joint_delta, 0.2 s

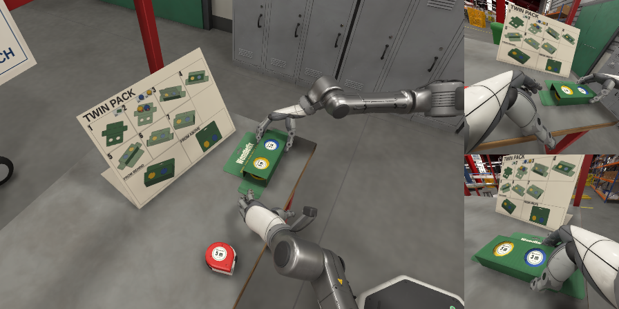R joints 32 36 -32 87 50 -47 45, 741 -196 870, 1 57 -82, 100 -2 0, 72, tips 12 8 135, 25 97 136, 6 96 135, -11 96 131. L joints 41 44 -66 98 26 -22 99, 673 40 902, -2 -77 -63, -100 3 0, 104, tips 9 10 133, 25 -112 135, 6 -113 135, -12 -113 132. Torso joints 784. Base. Camera 583 493 1618, 26 -60 -75, -92 -40 0

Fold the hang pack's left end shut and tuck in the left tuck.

R487519495530537499466485t502533495i499479499m500487499r500494500 L390473568569366430558500t500500500i500500500m500501500r500500500 T501 B500500500
